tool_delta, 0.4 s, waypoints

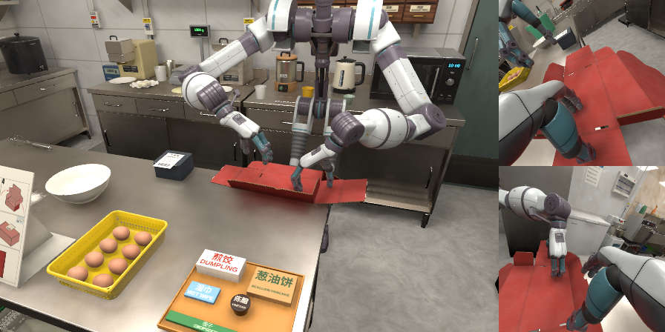R 14 511 1005, 27 96 8, 63 -11 -77, 99, tips 21 -2 154, 30 117 155, 6 118 154. L 226 635 987, 13 99 -1, 99 -13 -10, 86, tips 21 -4 153, 30 -111 154, 6 -111 154. Base. Camera 1464, -1 49 87, 100 2 0

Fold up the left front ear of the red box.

R431511475480526484501t500500500i500500500m500500500 L499500509497500499505t500500500i500493500m499497500 B500500500
